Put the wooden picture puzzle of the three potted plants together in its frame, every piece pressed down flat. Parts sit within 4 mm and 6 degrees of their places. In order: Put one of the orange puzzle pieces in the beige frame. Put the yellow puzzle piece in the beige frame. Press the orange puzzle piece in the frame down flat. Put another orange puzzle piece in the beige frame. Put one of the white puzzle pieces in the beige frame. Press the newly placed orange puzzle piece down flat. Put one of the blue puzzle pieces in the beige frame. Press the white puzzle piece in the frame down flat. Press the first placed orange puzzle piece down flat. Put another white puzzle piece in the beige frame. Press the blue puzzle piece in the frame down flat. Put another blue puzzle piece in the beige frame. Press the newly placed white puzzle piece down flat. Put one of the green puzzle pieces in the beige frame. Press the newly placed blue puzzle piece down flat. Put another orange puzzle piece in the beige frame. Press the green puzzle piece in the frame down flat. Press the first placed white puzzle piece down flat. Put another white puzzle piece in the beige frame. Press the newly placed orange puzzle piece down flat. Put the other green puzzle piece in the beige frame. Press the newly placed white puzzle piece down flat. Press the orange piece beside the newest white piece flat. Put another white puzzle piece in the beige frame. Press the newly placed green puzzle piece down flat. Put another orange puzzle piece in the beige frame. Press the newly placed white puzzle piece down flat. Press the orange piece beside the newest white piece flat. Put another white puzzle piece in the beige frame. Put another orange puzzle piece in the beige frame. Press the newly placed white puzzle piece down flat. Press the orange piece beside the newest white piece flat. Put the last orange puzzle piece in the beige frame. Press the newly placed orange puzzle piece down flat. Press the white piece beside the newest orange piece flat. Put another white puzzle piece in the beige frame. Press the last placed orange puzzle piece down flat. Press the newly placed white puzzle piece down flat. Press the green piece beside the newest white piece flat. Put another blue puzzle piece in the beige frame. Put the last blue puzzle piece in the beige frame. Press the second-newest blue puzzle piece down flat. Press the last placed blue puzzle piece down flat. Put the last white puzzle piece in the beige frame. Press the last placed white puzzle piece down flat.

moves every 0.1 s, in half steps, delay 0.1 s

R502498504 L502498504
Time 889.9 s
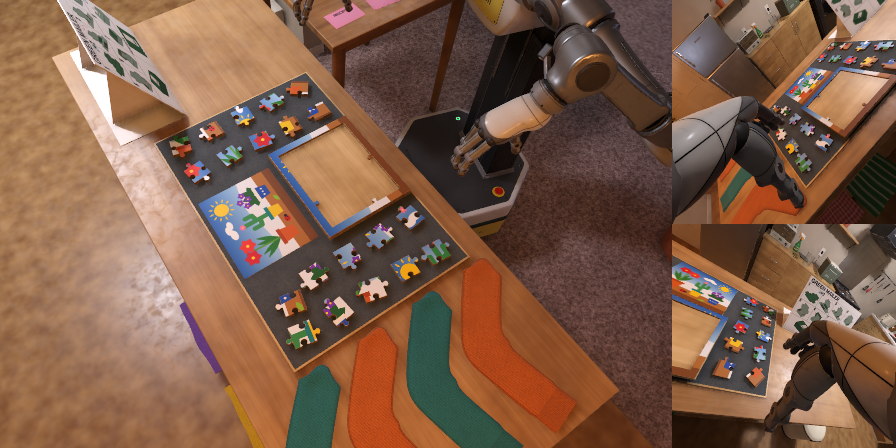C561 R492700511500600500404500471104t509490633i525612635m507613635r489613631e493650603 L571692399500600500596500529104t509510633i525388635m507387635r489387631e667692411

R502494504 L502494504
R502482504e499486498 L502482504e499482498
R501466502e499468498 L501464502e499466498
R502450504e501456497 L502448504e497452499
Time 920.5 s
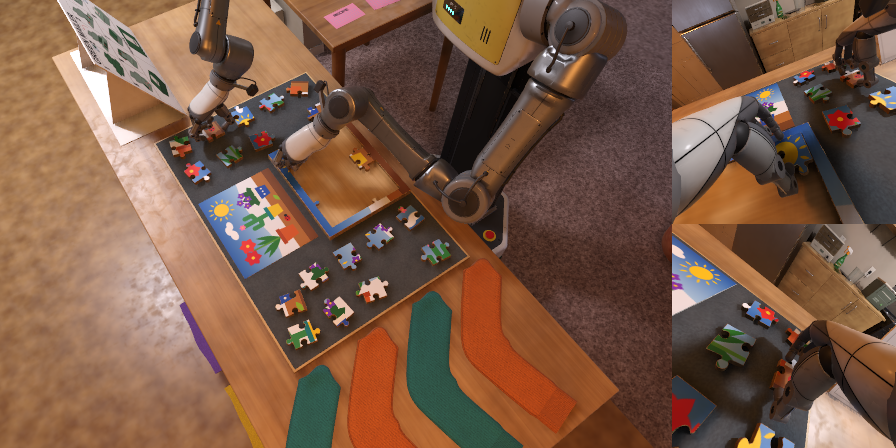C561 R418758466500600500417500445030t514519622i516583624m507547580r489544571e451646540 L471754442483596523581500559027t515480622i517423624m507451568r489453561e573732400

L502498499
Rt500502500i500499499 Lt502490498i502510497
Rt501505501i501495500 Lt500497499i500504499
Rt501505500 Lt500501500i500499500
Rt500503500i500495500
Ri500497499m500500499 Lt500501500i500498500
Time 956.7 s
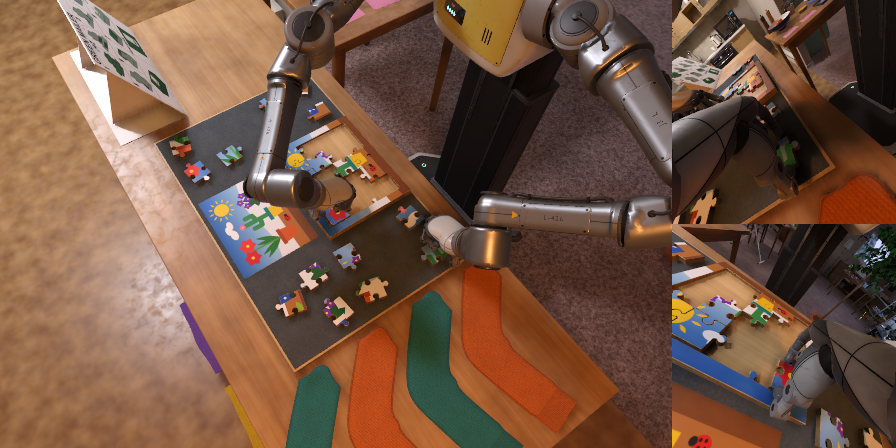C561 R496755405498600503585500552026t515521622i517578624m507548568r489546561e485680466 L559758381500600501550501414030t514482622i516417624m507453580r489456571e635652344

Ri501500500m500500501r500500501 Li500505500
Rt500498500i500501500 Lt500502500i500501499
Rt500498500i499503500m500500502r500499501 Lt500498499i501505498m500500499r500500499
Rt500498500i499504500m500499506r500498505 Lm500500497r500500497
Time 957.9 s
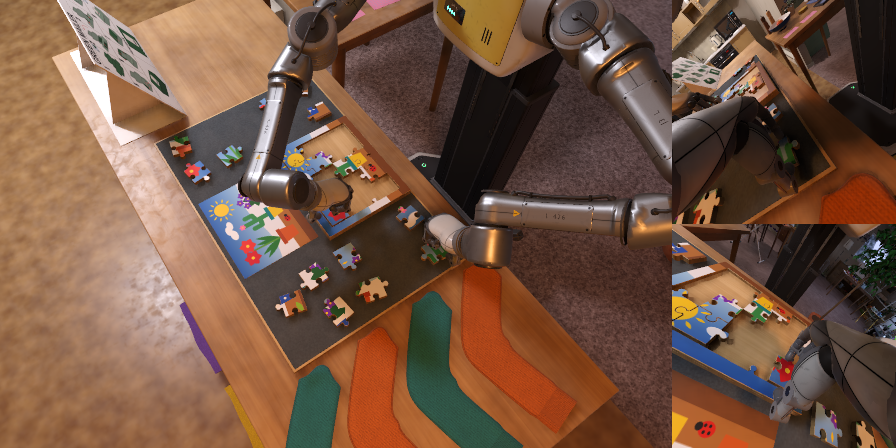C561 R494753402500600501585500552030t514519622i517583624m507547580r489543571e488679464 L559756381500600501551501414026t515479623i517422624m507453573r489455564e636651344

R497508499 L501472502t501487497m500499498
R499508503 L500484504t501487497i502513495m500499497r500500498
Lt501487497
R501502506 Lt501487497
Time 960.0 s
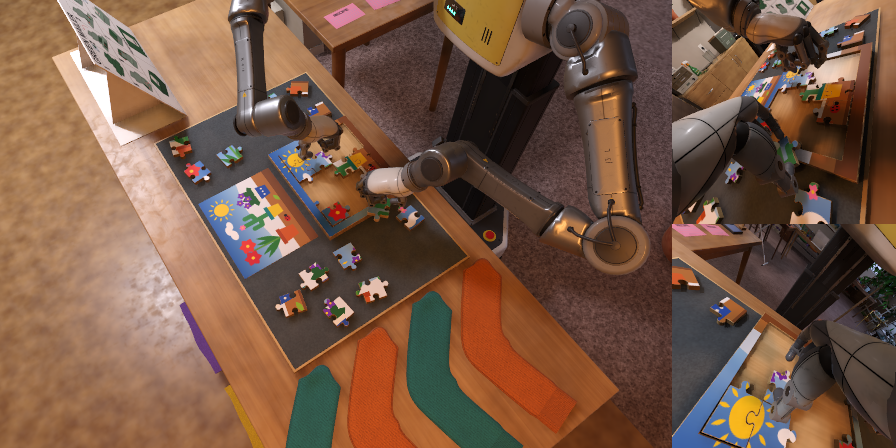C561 R488751449499600499586501552030t514519622i516583623m507547580r489543571e456670507 L522749410499600504599501486026t515479622i518423624m507452568r489453560e622694351

R491498630 L406500576496432502500e357624603
R491498630e486478610 L407498578496432502500e348596612
R493500620e492478600 L414498574496438502500e353562605
R494504599e498484581 L429496563498448501500e378536592
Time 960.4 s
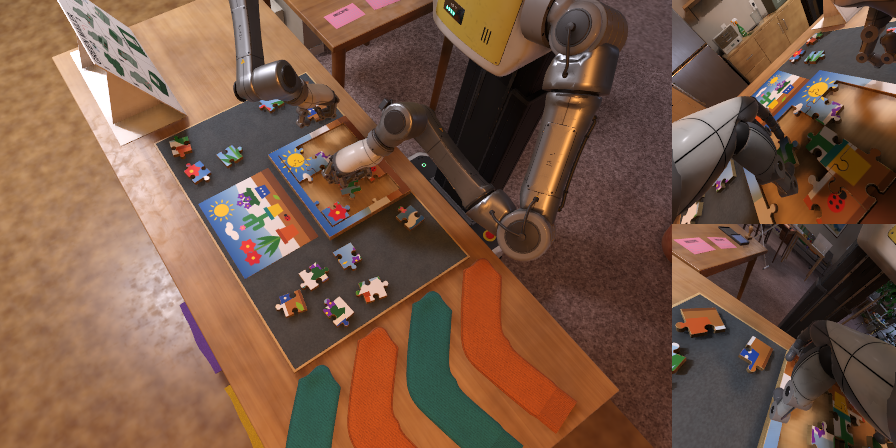C561 R486751475500600500586500551030t514519622i516583623m507547580r489543571e452666530 L502749425497600503594502533026t515479622i518423624m507452568r489453560e595720370

R498510572 L448500544497462499500
R498516546 L469504527497476499500
R501516524 L484508513498486501500
R503514510 L496510504
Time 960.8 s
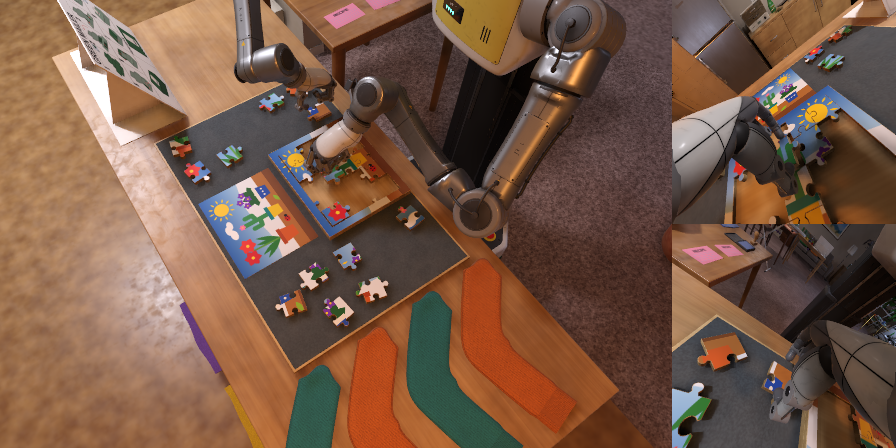C561 R485753488501600500586499551030t514519622i516583623m507547580r489543571e452664544 L492750433497600501584502555026t515479622i518423624m507452568r489453560e576726386

R504510503 L501508502
hold
hold
hold
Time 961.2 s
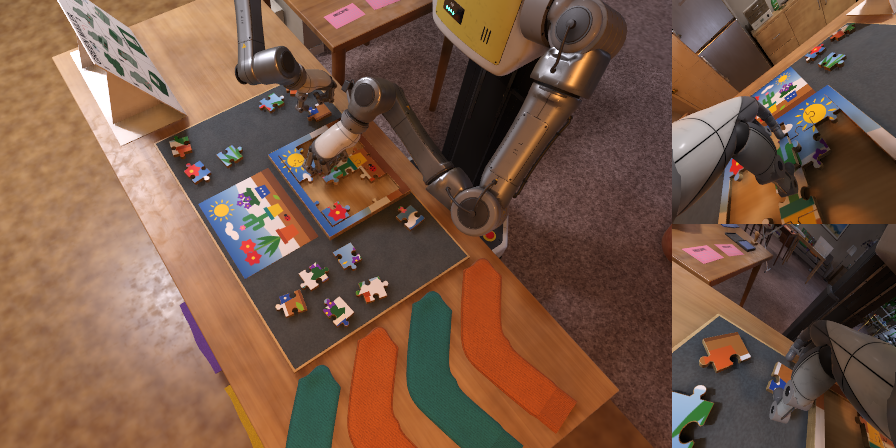C561 R485755489501600501586499551030t514519622i516583623m507547580r489543571e452666545 L492751433496600501583502556026t515479622i518423624m507452568r489453560e576727388

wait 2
R504498496 L504498496
R504498494
hold
R504498498
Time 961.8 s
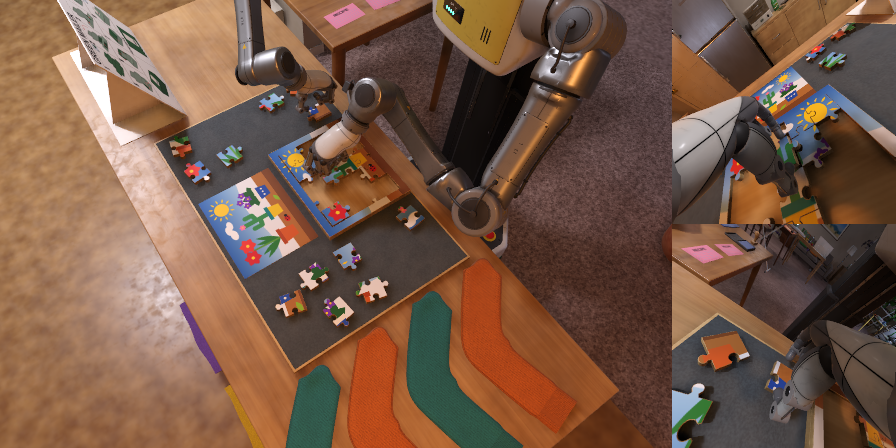C561 R485755488501600501586499551030t514519622i516583623m507547580r489543571e452666544 L492751433496600501583502556026t515479622i518423624m507452568r489453560e576727387

hold
hold
R504506500500502500500 L504500500
R506512499 L504502500503498501500
R504514500 L503502501
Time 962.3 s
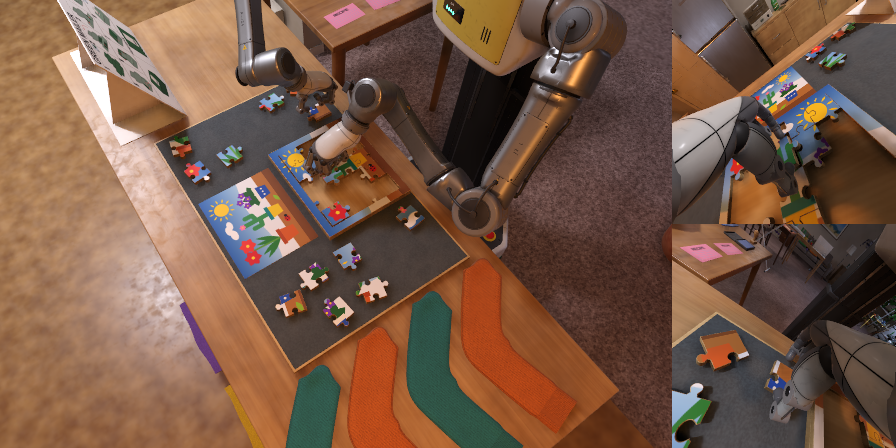C561 R486756488501600500586499550030t514519622i516583623m507547580r489543571e452666544 L492751433496600501583502556026t515479622i518423624m507452568r489453560e576727387

R503510501 L503502501
R503506501 L503504501
L503508501
L502506499
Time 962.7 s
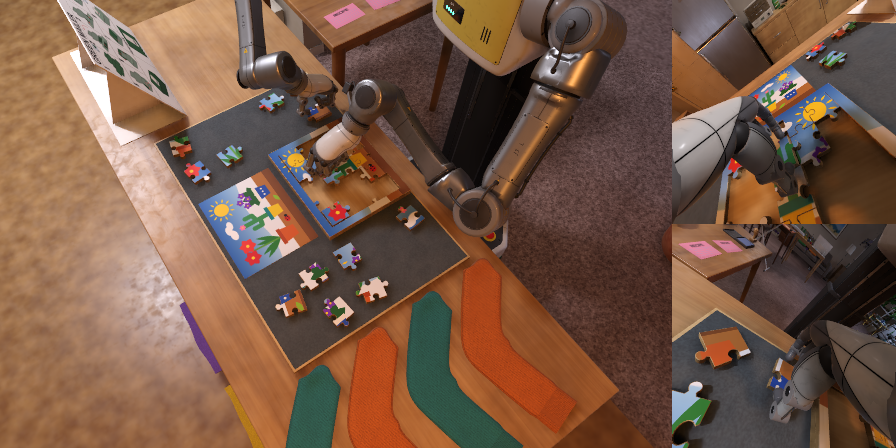C561 R486758488501600501586499550030t514519622i516583623m507547580r489543571e452668543 L492753433496600502582502557026t515479622i518423624m507452568r489453560e577727388

L502504499
hold
L503500501
hold
Lt503487498i501513495
Rt500501500i500498500 Lt503490499i501510497
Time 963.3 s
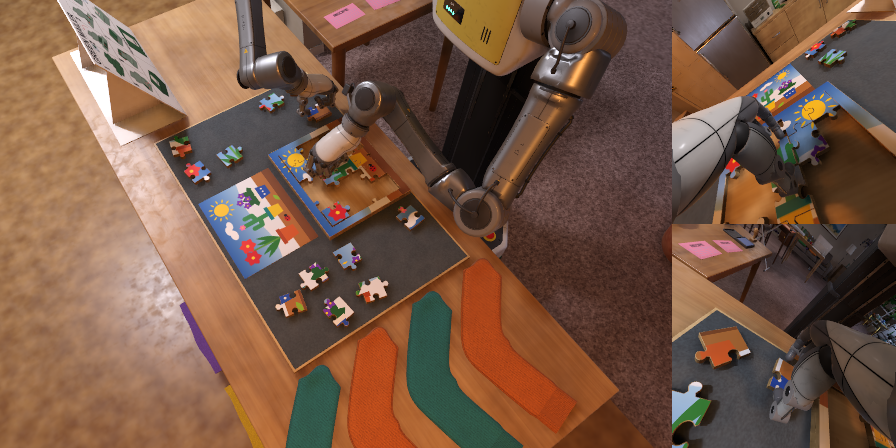C561 R486758488501600500586499550030t514519622i516583623m507547580r489543571e452668543 L492754433496600502582502557026t515479622i518423624m507452568r489453560e577728388

Rt501505500i501495500 Lt501497500i500503499
Lt500500499i501500500
Ri500496500 Lt500501499i500499500
Rt500502499i500497499 Lt500502500i500498500
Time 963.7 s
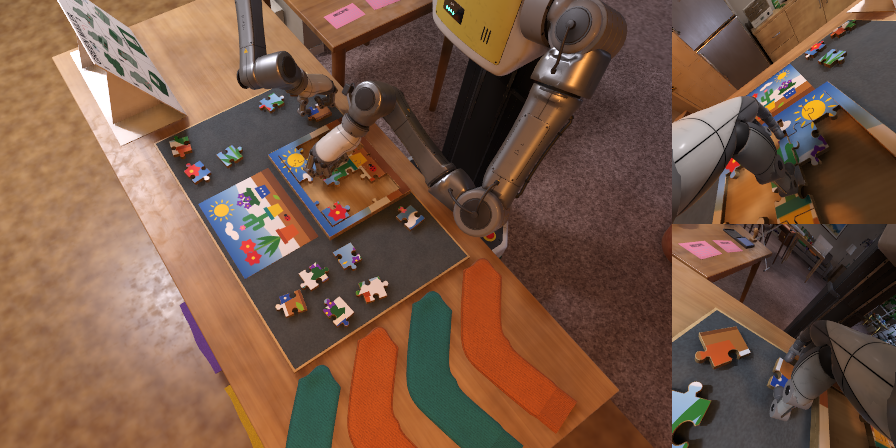C561 R486758488501600500586499550026t515521622i517579623m507547580r489543571e452668543 L492754433496600502582502557027t515480623i518423624m507452568r489453560e577728388

Rt500503499i501496499m500500497r500501498 Lt500503501i500496500m500500502r500501502
Rt500505499i501494499r500500497 Li499496500m500501506r500502505
Rt500505499m500500497r500500497 Lt500500499m500501506r500501506
Rt500506499m500500497r500500497 Lt500499499m500500507r500501506
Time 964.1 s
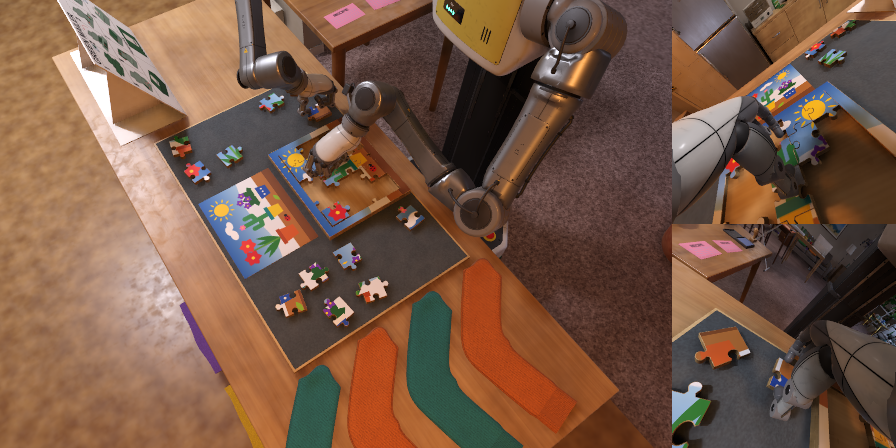C561 R486758488501600501586499550025t515521622i517578623m507547578r489544569e452668543 L492754433496600502582502557031t514482623i517419624m507452570r489454562e577728388

R503498501i501493498m500500497 L506492499m500500506r500501505
R503494501t501508499i501492498m500500497r500501498 L512488501m500500505r500502504
R502486499 L526488507496496497500r500501503
R502476499t501510498i501491497m500501497r500501498 L537496511495494494500
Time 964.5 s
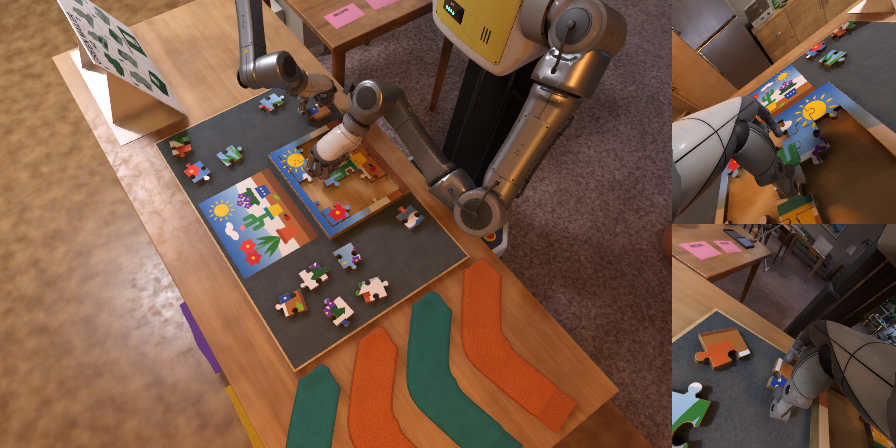C561 R486758488501600501586499550025t515521622i517578623m507547574r489544566e452668544 L493753433496600502582502557030t514481622i517418624m507453579r489456570e578728388

R503468501t501511498i502490497r500501497 L531504509m500500501
R503464501t501511498i502489497m500501498 L518512504
R504474498t501512497i502488496m500500498r500501498 L507512501e500498496
Rt501513497i501487496m500500498r500501498 L502510499e497496495
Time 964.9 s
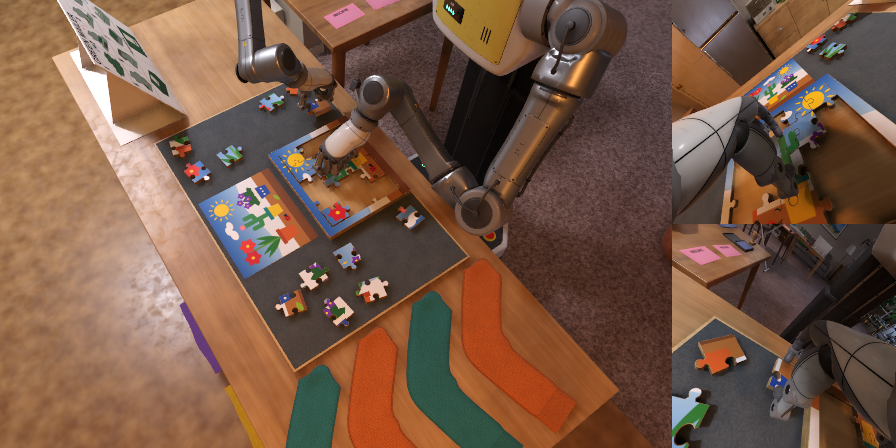C561 R486752489501600500586499550026t515521622i518578624m507548571r489545563e452664545 L498753435499600500581501559030t514481622i517418624m507453580r489456571e579729389

R502498499500500500500t501513497m500500498
Rt501513497
hold
Li500499500
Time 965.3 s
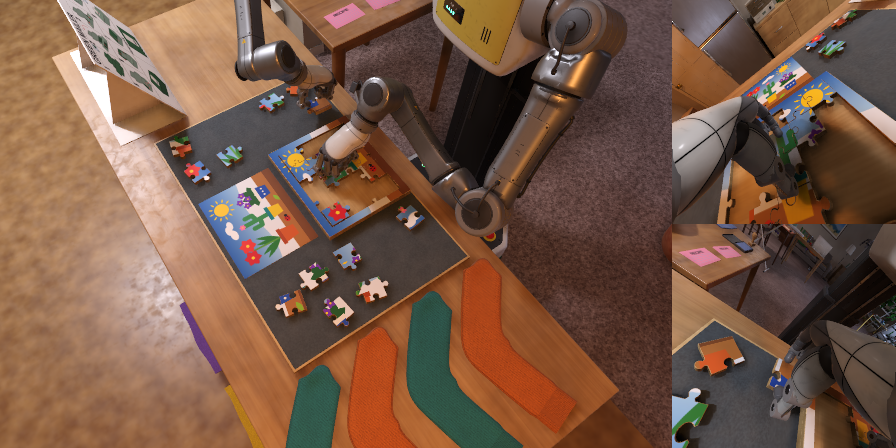C561 R486751488501600500586499550026t515521622i517578624m507548568r489546561e452664545 L498754435499600500581501559030t514481622i517418623m507453580r489456571e579729389

hold
L503492501i500498500
L503484496499502498500i499498500
R506490495501492502500 L503478483500508500500i500499500
R508484489504480503500 L504480462500516500500i500501500
R514486479506466504500 L506488432500530500500
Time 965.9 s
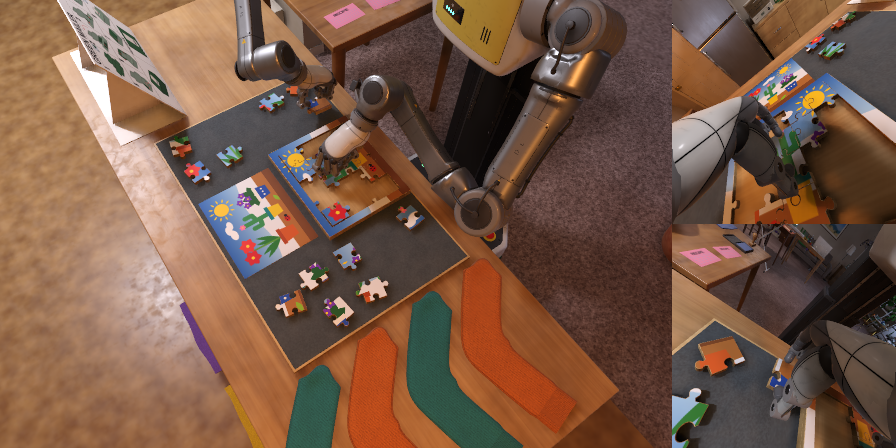C561 R486751488501600500586499552026t515521622i517578624m507548568r489546561e452663544 L498752434499600500582501557031t514481622i516416623m507453580r489456571e579728387

R517492471507454505500 L507496407500542500500e564438396
R521496465504444504500 L506498387500552500500e582418383
R521498462504436503500 L506496374501556502500e590402385
R522498464502434504500 L507496371503560501500e587390396
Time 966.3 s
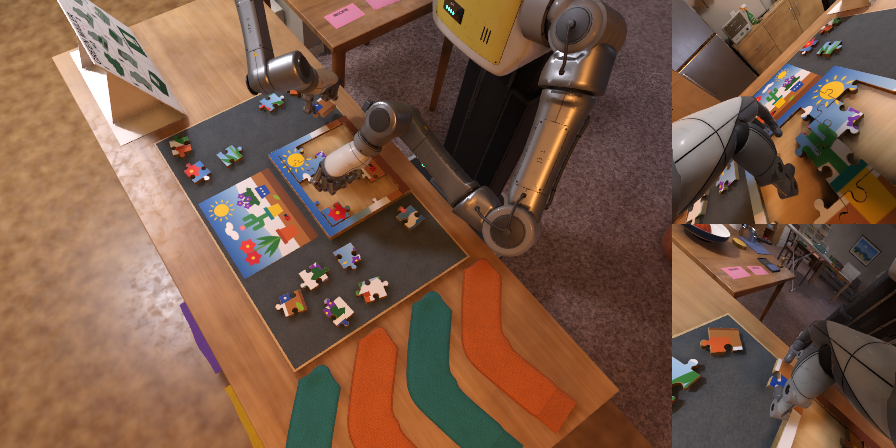C561 R488749483497600503566499575026t515521622i517578624m507548568r489546561e451663530 L499751417500600499594500533030t514481622i516418623m507453580r489456571e590717369

R521498467501434502500 L507496371503560501500e574382411
R520498468501436502500 L505496372503560501500
R520498468500436500500 L505496372503558501500
R520498468500436500500 L505496372503558501500
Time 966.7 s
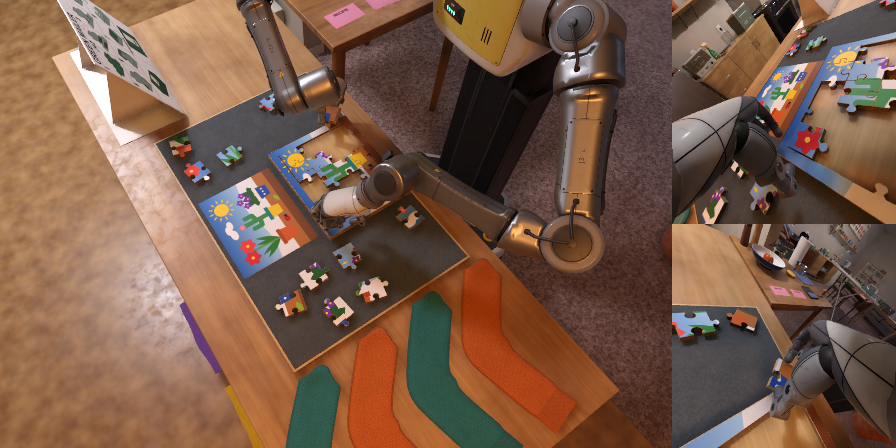C561 R492749476495600503525499597026t515521622i517578624m507548568r489546561e454662512 L500751391500600499600499491030t514481622i516418623m507453580r489456571e605694351

R518498469500436500500 L505494372501556502500
R519500470501440502500 L504494375501554502500
R519498470498442501500 L501494381501552502500
R516498474498448501500 L501494399501548502500
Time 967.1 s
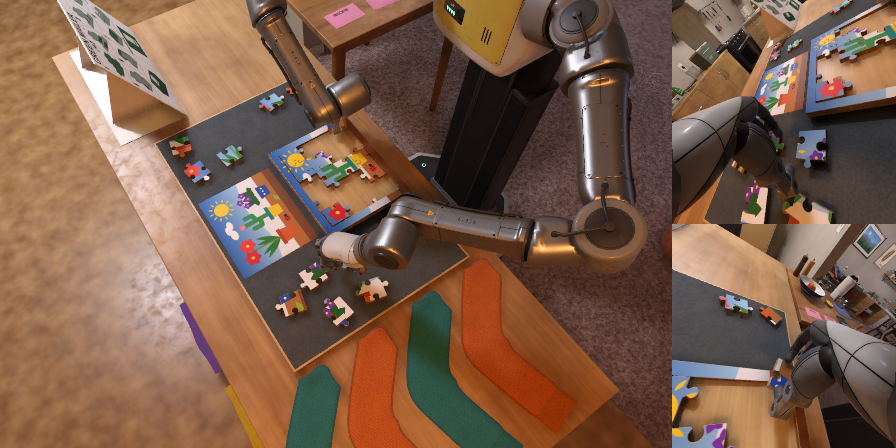C561 R496749469495600501481498598026t515521622i517578624m507548568r489546561e458660497 L501751365500600500588500453030t514481622i516418623m507453580r489456571e605671343

R512498480500456500500 L502500419502540499500
R509502487501468502500 L503508443502530499500
R507506492500480500500 L501516466499520498500
R505508497498490501500 L500516487499510498500
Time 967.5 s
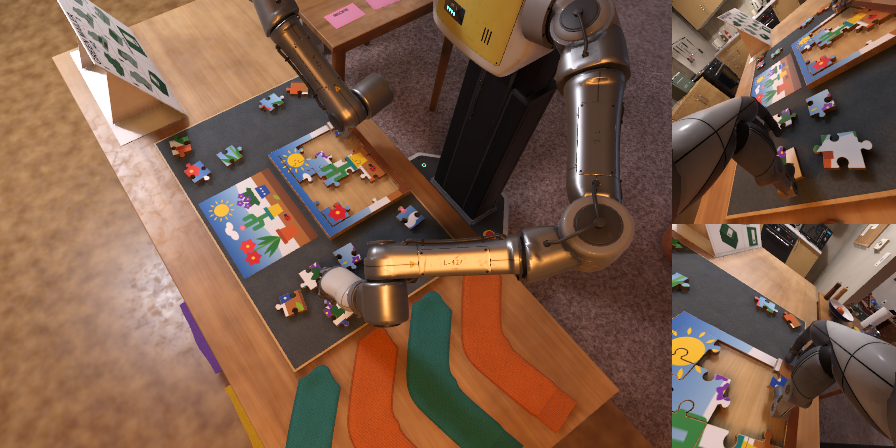C561 R499749464494600499451498587026t515521622i517578624m507548568r489546561e462658489 L501752346499600501571502430030t514481622i516418623m507453580r489456571e598671344

R501508502 L500512496
L501506502
hold
hold
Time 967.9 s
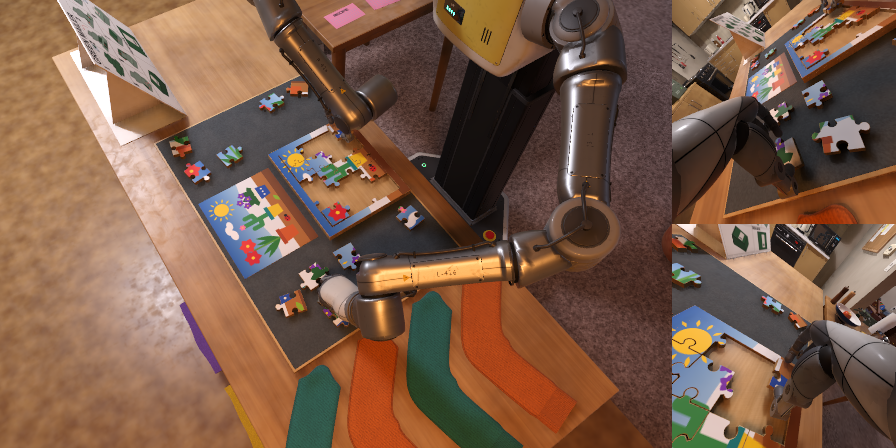C561 R499751463494600498447499585026t515521622i517578624m507548568r489546561e463658487 L501755344499600501568501427030t514481622i516418623m507453580r489456571e595674345

L501498502
hold
R500500504
R499500507
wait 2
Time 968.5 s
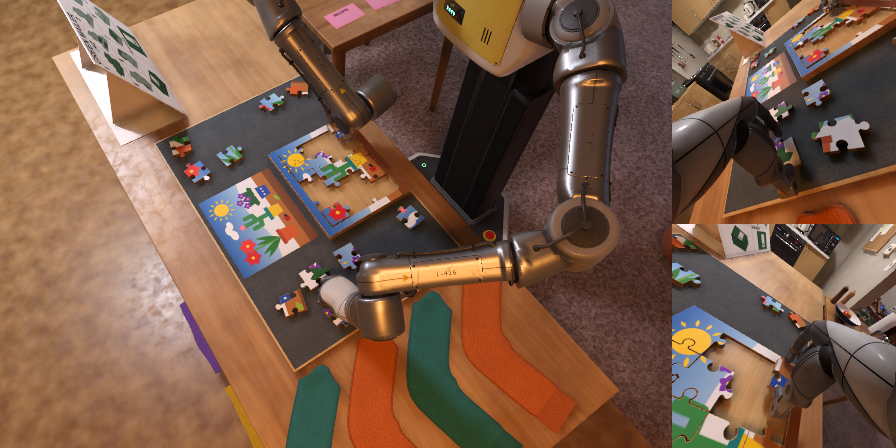C561 R499751463494600498447499585026t515521622i517578624m507548568r489546561e463658487 L501755344500600501568501427030t514481622i516418623m507453580r489456571e595674345

hold
R503500501 L503504505
R504502500 L501512506
R504504503 L501514506
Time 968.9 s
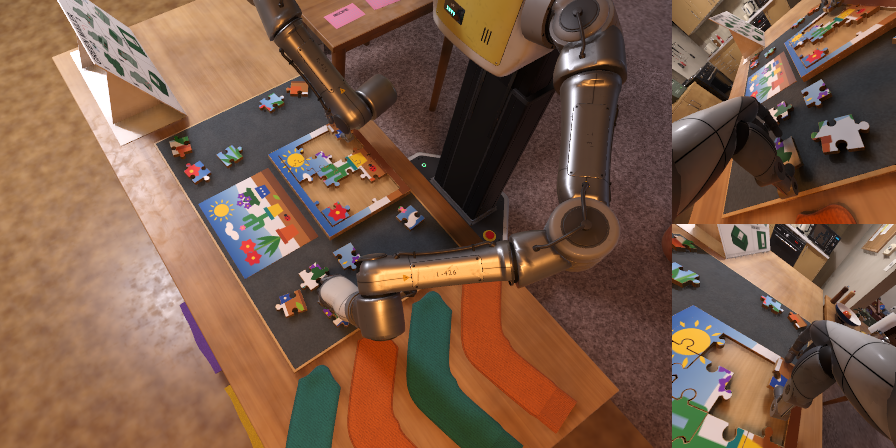C561 R499751463494600498447499585026t515521622i517578624m507548568r489546561e463659487 L502756344500600501568501427030t514481622i516418623m507453580r489456571e595674345

L500510504
R502506504 L502504504
R501508502
R501512502 L502498504
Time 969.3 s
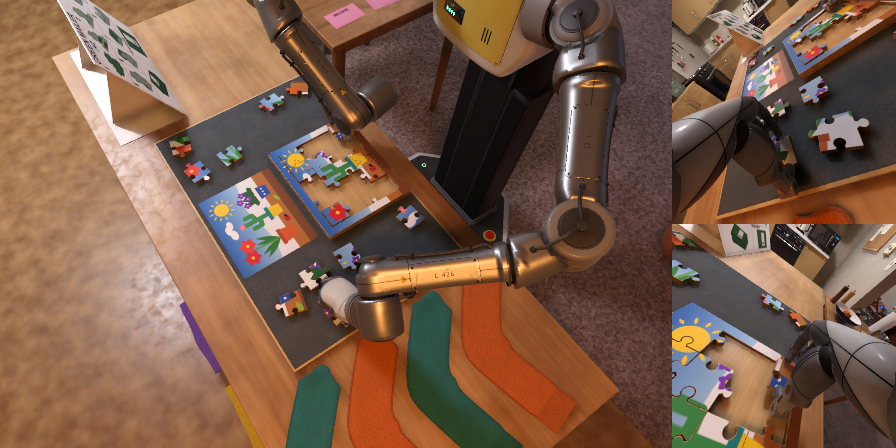C561 R499753463494600498447499585026t515521622i517578624m507548568r489546561e463659487 L501758345500600501568501427030t514481622i516418623m507453580r489456571e595676345

R501512502
hold
R499502503
hold
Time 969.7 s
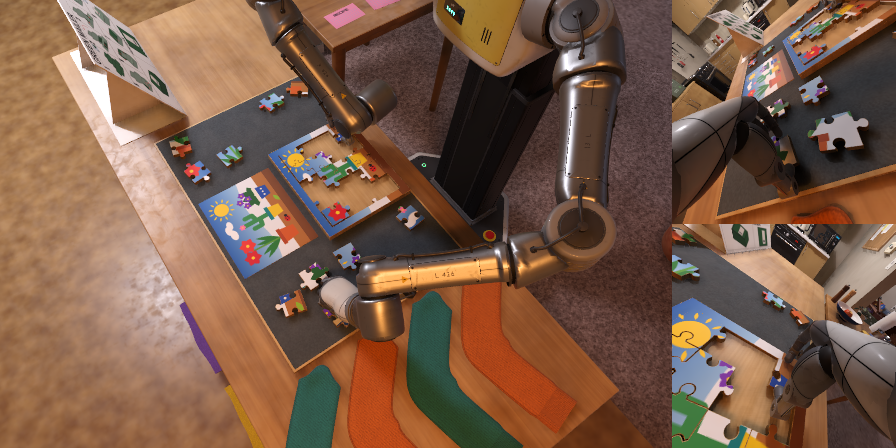C561 R499755463494600498447499585026t515521622i517578624m507548568r489546561e464661487 L502758345500600501568501427030t514481622i516418623m507453580r489456571e595676345

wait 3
L500496504
L498496505
hold
hold
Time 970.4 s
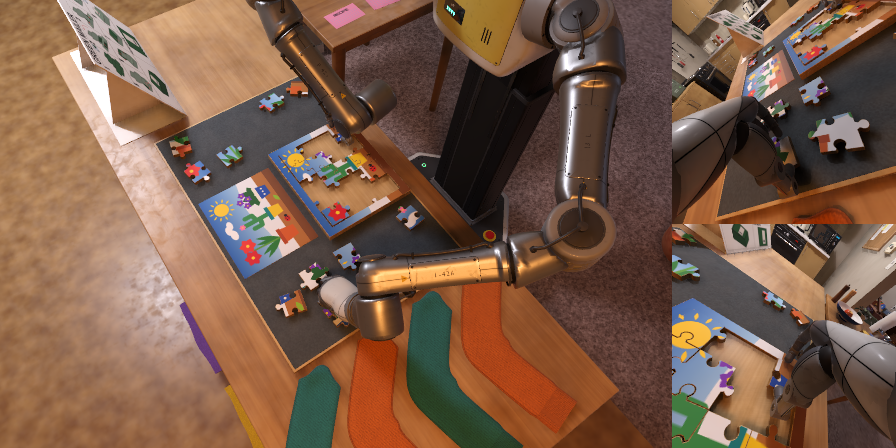C561 R499755463494600498447499585026t515521622i517578624m507548568r489546561e464661487 L501758345500600501568501427030t514481622i516418623m507453580r489456571e595676345

hold
Rt501507499i501492498 Lt500497500i500503500
Rt500501500i500499500 Lt501495500i501505500
Rt500499500i500501500
Li500503500
Rt500498500i500502500 Li500504499m500500499
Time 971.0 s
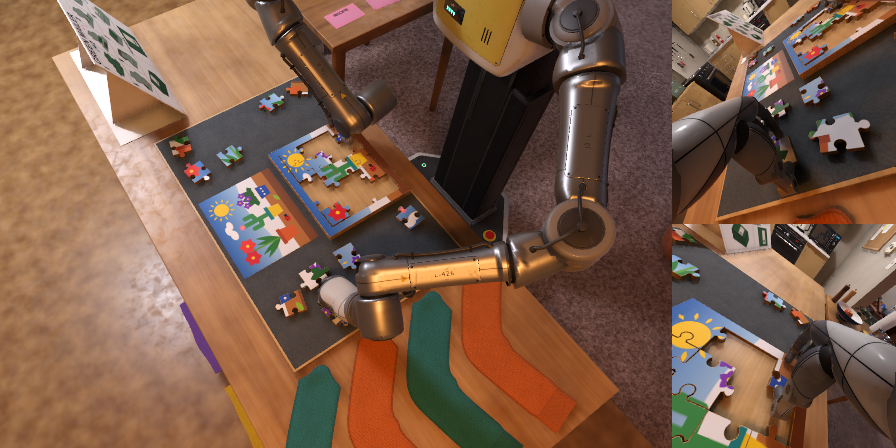C561 R499755463494600498447499585026t515521622i517578624m507548568r489546561e464661487 L501758345500600501568501427025t515478622i517421623m507453580r489456571e595676345

Rt499497501i499504500m500499505r500498504 Lt500493499i501508498m500500497r500500497
Rt500498500m500500506r500498507 Lt501488497i502512496m500500496
Rm500500507r500498507 Lt501488497r500500497
R503494501m500500506r500499505 Lt501487497i502513496m500500497r500500497
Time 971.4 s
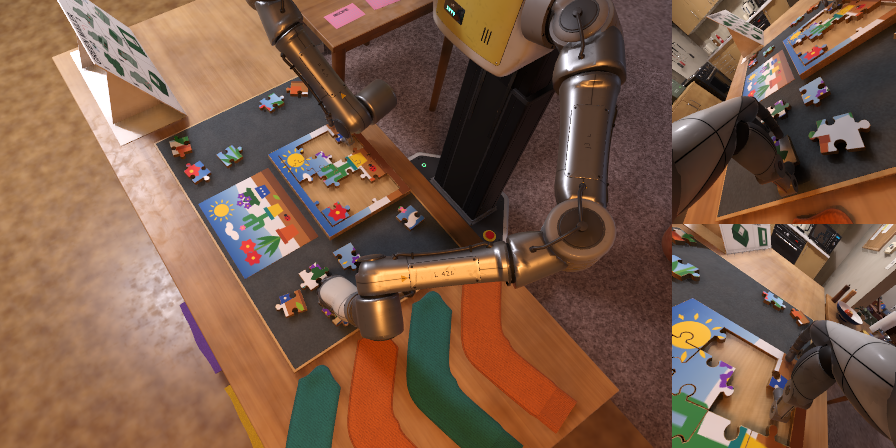C561 R499755463494600498447499585030t514519623i516582624m507547573r489544565e464661487 L501758345500600501568501427025t515478622i517421623m507453577r489456569e595676345

R506488499m500499505r500499503 L502494504t501487497m500500497r500500497
R512484492501500497500r500500502 L502488504t501487497m500500497r500500497
R521490483503502492500 L502480504t501487497m500500497r500499497
R523498479504502491500 L499472503t501487497m500500497r500499497
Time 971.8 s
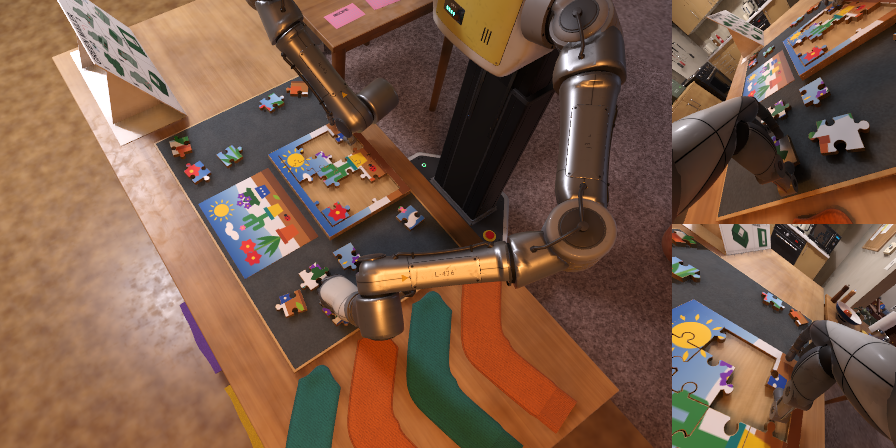C561 R500753462495600498447499585030t514518622i516583624m507547579r489543571e464660486 L501757345500600501568501427025t515478622i517421624m507453574r489456565e595675345

R516506487504500494500 L499466503t501487497m500500497r500499497
R509510496 L501468502t501487497m500500497r500499498
R504510503 L502480504t501487497m500499497r500499498
R502506504 Lt501487497r500498499
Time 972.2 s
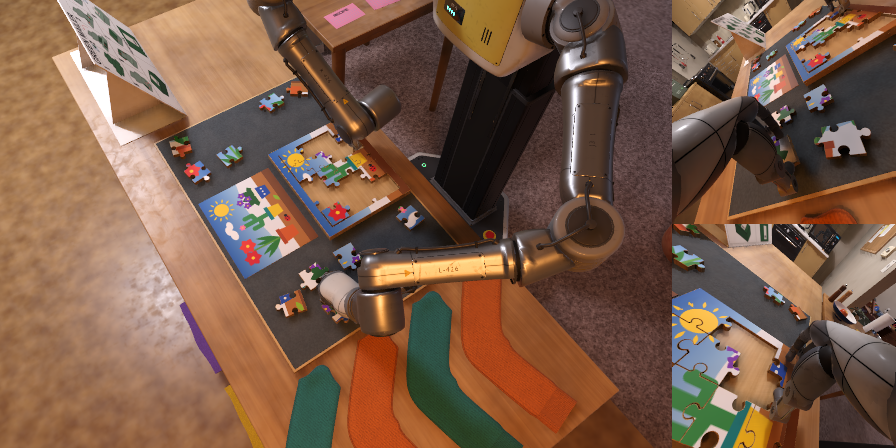C561 R504754459499600501447499585030t514518622i516583624m507547580r489544571e466662484 L501752345499600501568501427025t515478622i517421624m507453570r489455561e596672344

Lt501487497m500499499
Lt501487497
Lt501487497
Lt501487497
R499498503 L501494511500498500500t501487497
R499490503 L497486526500492500500t501487497
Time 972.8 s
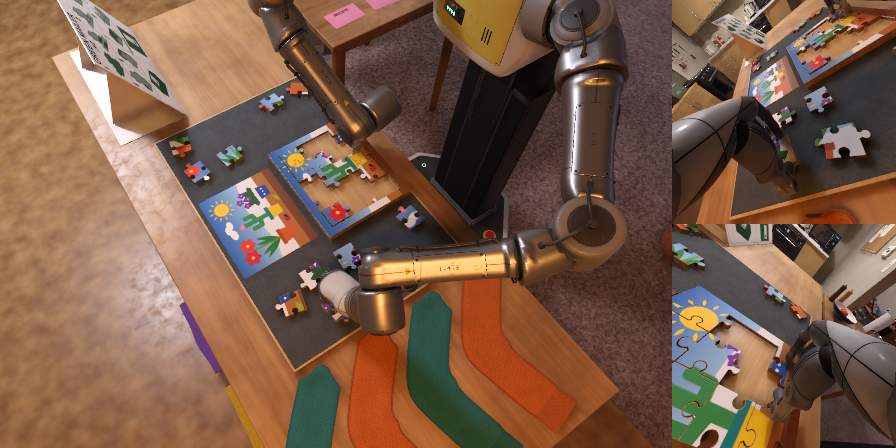C561 R504754459499600501447499585030t514518622i516583623m507547580r489544571e466663484 L501751345500600501568501427026t515478622i517421624m507451568r489453560e596672344

R493484504 L496484549498484501500t501487497
R479478502 L494488577498474501500e514478493
R456482497500498500500e487470515 L493496602500464500500
R429490493500496500500 L490498619500458500500
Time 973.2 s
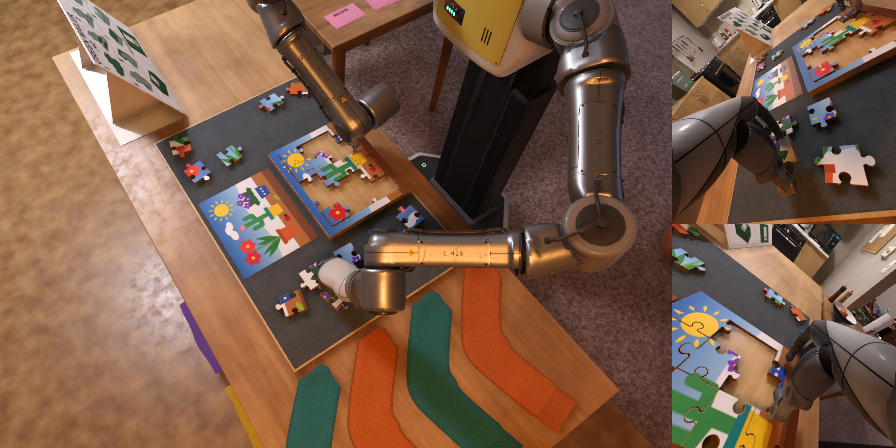C561 R502752459499600501448499585030t514518622i516583624m507547580r489544571e465660485 L500749354500600500576500435026t515478622i517421624m507451568r489453560e600669343

R405496489500496500500 L488498631501456502500e503530505
R389498489500494500500 L488498636501456502500e501574515
R382498488498494501500 L488500636501456502500
R379498487498494501500 L488500631500454504500
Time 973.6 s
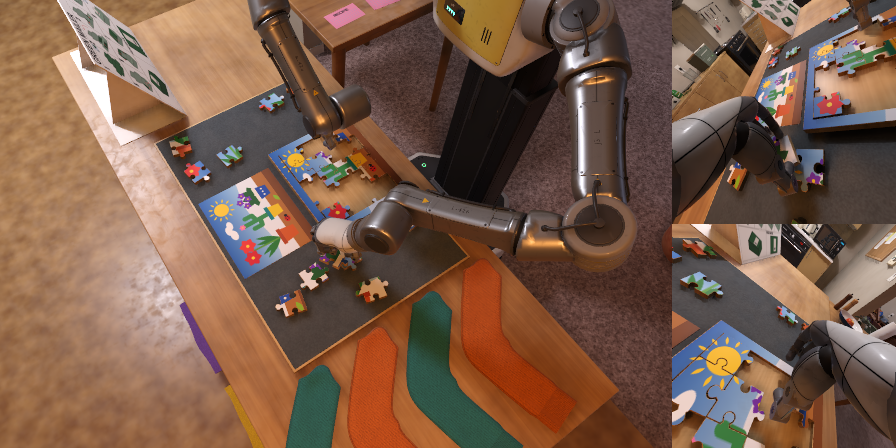C561 R484751457500600501445499584030t514518622i516583624m507547580r489544571e461654491 L498749379501600500592499460026t515478622i517422624m507451568r489453560e601673344

R379498487498494501500 L487498630500454504500
R379498487498494501500 L487498630499454503500
R379498487499494503500 L485498631498454501500
R380500489499494503500 L486500632498454501500
